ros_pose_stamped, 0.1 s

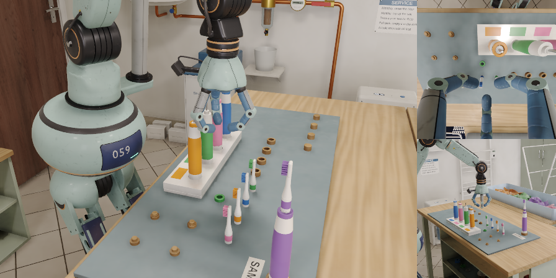R 455 -47 169, -2 -1 -100, 17 99 -1, 30, tips 0 -23 133, 20 12 133, -20 12 133. Base. Camera 895 -604 486, -58 69 -43, 76 64 0
pose: {position: {x: 0.4546, y: -0.0466, z: 0.1688}, orientation: {x: -0.084, y: -0.996, z: 0.005, w: 0.008}}
gripper: {position: 0.0302}
thumb: {thumb_x: 0.0000, thumb_y: -0.0231, thumb_z: 0.1328}
index: {index_x: 0.0201, index_y: 0.0115, index_z: 0.1326}
middle: {middle_x: -0.0198, middle_y: 0.0117, middle_z: 0.1330}
base: {forward: 0.0000, left: 0.0000, turn_left: 0.000}

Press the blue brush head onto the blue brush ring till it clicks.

pose: {position: {x: 0.4933, y: -0.0442, z: 0.1368}, orientation: {x: -0.084, y: -0.996, z: 0.004, w: 0.003}}
gripper: {position: 0.0297}
thumb: {thumb_x: 0.0000, thumb_y: -0.0228, thumb_z: 0.1330}
index: {index_x: 0.0200, index_y: 0.0111, index_z: 0.1328}
middle: {middle_x: -0.0195, middle_y: 0.0117, middle_z: 0.1330}
